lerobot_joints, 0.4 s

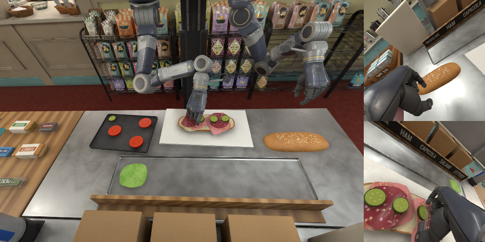R joints 1 40 -70 99 1 -108 80, 418 32 49, 0 0 -100, 97 -24 0, 28, tips 16 17 107, 16 77 108, 6 44 74, -10 40 66, -22 39 60. L joints 79 39 -40 112 44 -101 -8, 403 426 156, 0 -1 -100, -100 -9 0, 18, tips 15 -24 124, 15 -69 125, 6 -43 74, -10 -40 66, -21 -39 60. Torso joints 536. Base. Camera 941 6 617, -67 -7 -74, -5 100 -5
{"right_j1.pos": 0.8, "right_j2.pos": 39.6, "right_j3.pos": -70.0, "right_j4.pos": 99.4, "right_j5.pos": 0.5, "right_j6.pos": -107.8, "right_j7.pos": 80.4, "right_grip.pos": 29, "right_thumb_x.pos": 15.6, "right_thumb_y.pos": 16.8, "right_thumb_z.pos": 107.0, "right_index_x.pos": 16.1, "right_index_y.pos": 76.6, "right_index_z.pos": 107.5, "right_middle_x.pos": 6.2, "right_middle_y.pos": 43.6, "right_middle_z.pos": 74.1, "right_ring_x.pos": -9.8, "right_ring_y.pos": 39.9, "right_ring_z.pos": 66.0, "right_little_x.pos": -21.6, "right_little_y.pos": 39.1, "right_little_z.pos": 59.6, "left_j1.pos": 79.4, "left_j2.pos": 38.7, "left_j3.pos": -40.2, "left_j4.pos": 112.0, "left_j5.pos": 44.3, "left_j6.pos": -100.9, "left_j7.pos": -8.3, "left_grip.pos": 18, "left_thumb_x.pos": 14.8, "left_thumb_y.pos": -23.8, "left_thumb_z.pos": 124.0, "left_index_x.pos": 15.2, "left_index_y.pos": -69.4, "left_index_z.pos": 125.1, "left_middle_x.pos": 6.2, "left_middle_y.pos": -43.3, "left_middle_z.pos": 74.0, "left_ring_x.pos": -9.8, "left_ring_y.pos": -40.5, "left_ring_z.pos": 65.7, "left_little_x.pos": -21.4, "left_little_y.pos": -38.8, "left_little_z.pos": 59.5, "t1.pos": 535.7, "forward.pos": 0.0, "left.pos": 0.0, "turn_left.pos": 0.0}

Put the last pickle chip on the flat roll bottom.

{"right_j1.pos": 0.2, "right_j2.pos": 40.2, "right_j3.pos": -69.2, "right_j4.pos": 99.7, "right_j5.pos": 0.8, "right_j6.pos": -109.1, "right_j7.pos": 80.7, "right_grip.pos": 30, "right_thumb_x.pos": 15.6, "right_thumb_y.pos": 16.2, "right_thumb_z.pos": 107.2, "right_index_x.pos": 15.9, "right_index_y.pos": 77.3, "right_index_z.pos": 107.6, "right_middle_x.pos": 6.2, "right_middle_y.pos": 43.6, "right_middle_z.pos": 74.3, "right_ring_x.pos": -9.8, "right_ring_y.pos": 39.8, "right_ring_z.pos": 66.0, "right_little_x.pos": -21.5, "right_little_y.pos": 39.1, "right_little_z.pos": 59.8, "left_j1.pos": 79.4, "left_j2.pos": 38.7, "left_j3.pos": -40.2, "left_j4.pos": 112.0, "left_j5.pos": 44.3, "left_j6.pos": -100.9, "left_j7.pos": -8.3, "left_grip.pos": 18, "left_thumb_x.pos": 14.8, "left_thumb_y.pos": -23.9, "left_thumb_z.pos": 124.0, "left_index_x.pos": 14.7, "left_index_y.pos": -69.7, "left_index_z.pos": 125.0, "left_middle_x.pos": 6.1, "left_middle_y.pos": -43.5, "left_middle_z.pos": 74.3, "left_ring_x.pos": -9.8, "left_ring_y.pos": -40.4, "left_ring_z.pos": 65.4, "left_little_x.pos": -20.9, "left_little_y.pos": -38.9, "left_little_z.pos": 59.7, "t1.pos": 535.7, "forward.pos": 0.0, "left.pos": -0.1, "turn_left.pos": 0.0}
